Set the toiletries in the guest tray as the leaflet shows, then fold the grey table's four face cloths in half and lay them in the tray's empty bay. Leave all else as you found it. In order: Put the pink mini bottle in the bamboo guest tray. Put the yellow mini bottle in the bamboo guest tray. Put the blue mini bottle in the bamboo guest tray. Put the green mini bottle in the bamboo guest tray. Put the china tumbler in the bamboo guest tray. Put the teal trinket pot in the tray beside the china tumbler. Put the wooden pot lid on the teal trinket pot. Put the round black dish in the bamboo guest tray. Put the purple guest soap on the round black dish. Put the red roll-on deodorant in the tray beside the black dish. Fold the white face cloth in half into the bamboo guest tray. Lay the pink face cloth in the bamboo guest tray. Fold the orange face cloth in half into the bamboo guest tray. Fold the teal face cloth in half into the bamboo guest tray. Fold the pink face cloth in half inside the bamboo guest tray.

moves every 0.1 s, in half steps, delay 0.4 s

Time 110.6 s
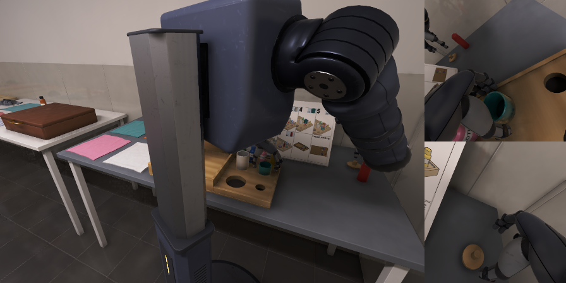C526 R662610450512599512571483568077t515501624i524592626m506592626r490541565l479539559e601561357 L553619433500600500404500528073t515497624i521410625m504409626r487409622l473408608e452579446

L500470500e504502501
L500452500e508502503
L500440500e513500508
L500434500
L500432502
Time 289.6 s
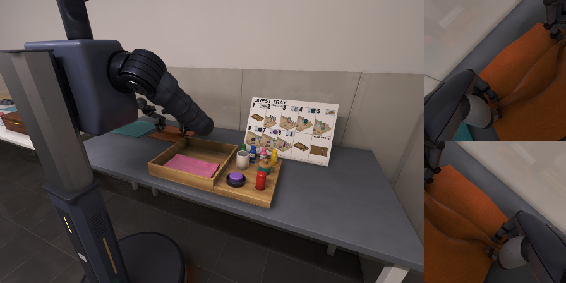C526 R451629543492600502530500595000t517538623i517557623m507544568r490540560l479540555e487576447 L410629564504599490434495425000t516464623i517446624m506456571r490459563l479461557e320561519

Rt499503500i500498500m500501499r500501499 Lm500500501r499499501l500499500
Rt499501500i500499500m500501501r500501500l501500500 Lm500500502l500500502
Rt499501500i500499500m500500503r500500502l501499502 Lt500499500m500500503r500500502
Ri500499500m499499504r500500503l501499503 L500500500502500500500m500500503r500501502l501501502
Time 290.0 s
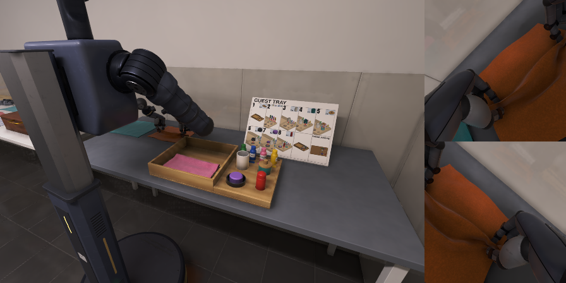C526 R451629543492600502530500595000t517537623i517557624m507544564r490541557l478541552e487576447 L410629564505599491434496425000t515465624i516446625m506456567r490460560l479460554e319561519

Rt499500500m499499504r500499504l500499503 Lr500501502l501501502
Ri499500500m500500504l500499503 Lm500500502r500500502
Rm500500503r500499503
Rm500500503l500499502 Lm500500501r500500501l500500501
